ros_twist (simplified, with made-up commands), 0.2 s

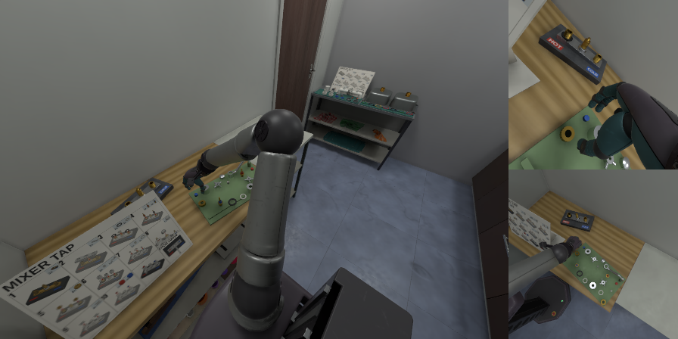R 537 -149 140, 2 1 -100, 96 27 2, 55, tips 15 12 125, 24 81 125, 6 82 126, -10 41 66, -21 39 59. Base. Camera -6 88 756, 46 -56 -68, -77 -64 0

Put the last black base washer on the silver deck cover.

twist: {linear: {x: -0.164, y: -0.170, z: -0.058}, angular: {x: 0.00, y: 0.00, z: 0.00}}
gripper: {position: 0.055}
thumb: {thumb_x: 0.000, thumb_y: 0.000, thumb_z: 0.000}
index: {index_x: 0.000, index_y: 0.000, index_z: 0.000}
middle: {middle_x: 0.000, middle_y: 0.000, middle_z: 0.000}
ring: {ring_x: 0.000, ring_y: 0.000, ring_z: 0.000}
little: {little_x: 0.000, little_y: 0.000, little_z: 0.000}
cmd_vel: {linear: {x: 0.000, y: 0.000}, angular: {z: 0.00}}
